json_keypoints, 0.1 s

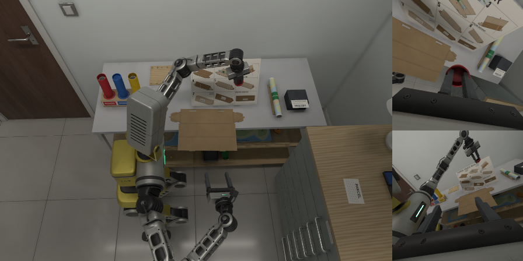R 339 -122 374, -10 97 -21, 97 4 -24, 80. L 513 417 328, 19 8 -98, 96 18 20, 21. Base. Camera 230 -536 1508, 3 49 -87, 100 -6 0
{"right": {"points": [350.3, -239.1, 398.4, 290.4, -124.5, 385.3, 387.3, -120.0, 361.8]}, "left": {"points": [489.9, 406.9, 445.0, 532.2, 420.3, 331.7, 493.1, 413.1, 323.5]}, "base": [0.0, 0.0, 0.000]}

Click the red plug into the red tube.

{"right": {"points": [349.9, -239.1, 398.1, 290.1, -124.5, 385.2, 387.0, -120.0, 361.7]}, "left": {"points": [489.0, 406.4, 445.0, 533.0, 420.1, 332.1, 490.6, 412.3, 323.2]}, "base": [-17.2, -0.7, 0.085]}
